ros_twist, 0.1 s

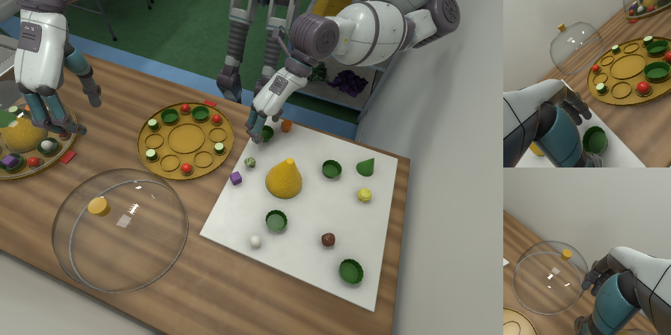R 840 -54 237, 0 0 -100, 100 9 0, 48, tips 21 24 153, 34 92 155, 9 92 154. L 597 252 58, 0 0 -100, -94 34 0, 66, tips 21 -15 153, 33 -101 155, 9 -101 155. Base. Camera 1049 360 624, -47 -15 -87, -35 94 3

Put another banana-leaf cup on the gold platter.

right_twist: {linear: {x: 0.000, y: 0.000, z: 0.000}, angular: {x: 0.00, y: 0.00, z: 0.00}}
right_gripper: {position: 0.048}
right_thumb: {thumb_x: 0.000, thumb_y: 0.000, thumb_z: 0.000}
right_index: {index_x: 0.000, index_y: 0.000, index_z: 0.000}
right_middle: {middle_x: 0.000, middle_y: 0.000, middle_z: 0.000}
left_twist: {linear: {x: 0.001, y: 0.002, z: -0.019}, angular: {x: 0.00, y: 0.00, z: 0.00}}
left_gripper: {position: 0.063}
left_thumb: {thumb_x: 0.000, thumb_y: -0.019, thumb_z: 0.000}
left_index: {index_x: 0.000, index_y: 0.000, index_z: 0.000}
left_middle: {middle_x: 0.000, middle_y: 0.000, middle_z: 0.000}
cmd_vel: {linear: {x: 0.000, y: 0.000}, angular: {z: 0.00}}
